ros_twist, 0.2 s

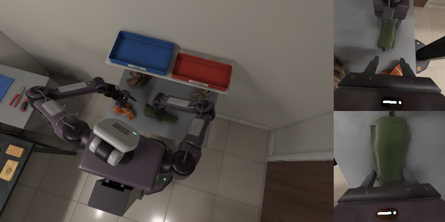R 378 -25 775, 3 0 -100, 100 -1 3, 73. L 371 165 872, -2 -57 -82, -100 2 1, 60. Base. Camera 66 -163 2041, 27 8 -96, 27 -96 0

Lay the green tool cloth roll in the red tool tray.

right_twist: {linear: {x: -0.001, y: -0.001, z: -0.003}, angular: {x: -0.01, y: 0.01, z: 0.00}}
right_gripper: {position: 0.068}
left_twist: {linear: {x: 0.000, y: 0.000, z: 0.000}, angular: {x: 0.00, y: 0.00, z: 0.00}}
left_gripper: {position: 0.060}
cmd_vel: {linear: {x: 0.000, y: 0.000}, angular: {z: 0.00}}
